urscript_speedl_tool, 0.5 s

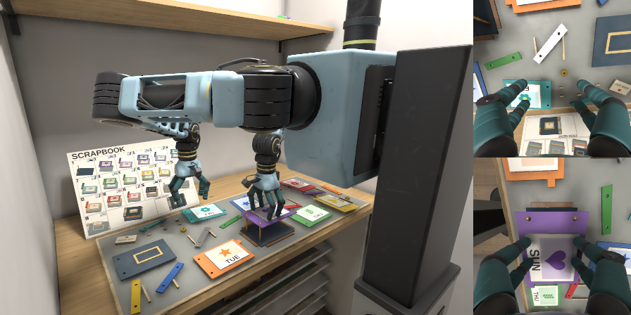R 89 407 754, 0 100 0, -59 0 81, 61, tips 19 -38 131, 19 39 131, -19 38 131, -19 -39 131. L -158 372 780, 0 100 0, -86 0 -51, 72, tips 19 44 131, 19 -44 131, -19 -44 131, -19 44 131. Base. Camera 501, 0 29 96, 100 1 0

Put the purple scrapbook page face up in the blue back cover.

speedl(in_tool([-0.001, -0.001, 0.024, 0.00, 0.00, 0.00]), a=5) # right
rq_move(150) # right
set_thumb([0.000, 0.000, 0.000]) # right
set_index([0.000, 0.000, 0.000]) # right
set_middle([0.000, 0.000, 0.000]) # right
set_ring([0.000, 0.000, 0.000]) # right
speedl(in_tool([0.000, 0.000, 0.000, 0.00, 0.00, 0.00]), a=5) # left
rq_move(89) # left
set_thumb([0.000, 0.000, 0.000]) # left
set_index([0.000, 0.000, 0.000]) # left
set_middle([0.000, 0.000, 0.000]) # left
set_ring([0.000, 0.000, 0.000]) # left
set_base([0.000, 0.000, 0.000])
